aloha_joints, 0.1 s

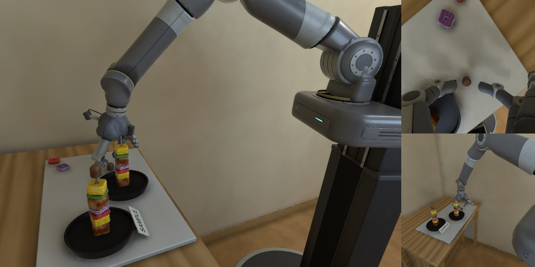R joints 5 58 -4 81 -14 35 99, 740 -112 45, 18 -12 -98, -34 -94 5, 41, tips 0 -34 158, 30 124 157, 0 31 160, -30 125 157. Torso joints 830. Base. Camera 548 671 443, -13 -93 -35, -99 11 7
[0.083, 1.012, -0.062, 1.420, -0.247, 0.603, 1.720, 0.27, 0.000, -0.034, 0.158, 0.030, 0.124, 0.157, 0.000, 0.031, 0.160, -0.030, 0.125, 0.157, 0.830, 0.000, 0.000, 0.000]

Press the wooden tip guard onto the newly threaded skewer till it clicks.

[0.082, 1.054, -0.065, 1.404, -0.235, 0.570, 1.731, 0.25, 0.000, -0.031, 0.157, 0.030, 0.124, 0.158, 0.000, 0.029, 0.159, -0.030, 0.123, 0.158, 0.830, 0.000, 0.000, 0.000]
